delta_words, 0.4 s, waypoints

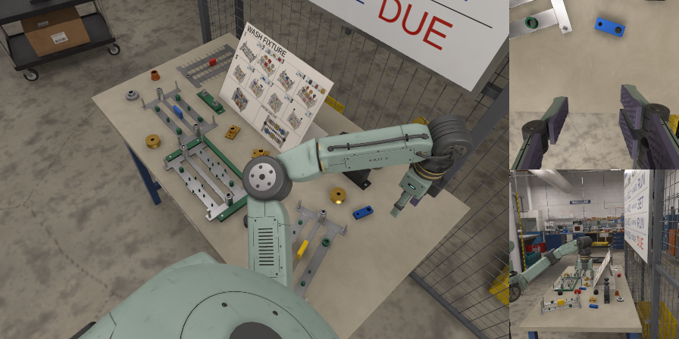R 367 746 430, 0 100 -1, 76 0 65, 52. Base. Camera 958, 0 81 58, 100 0 0

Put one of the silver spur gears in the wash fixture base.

R right 0 B512511489
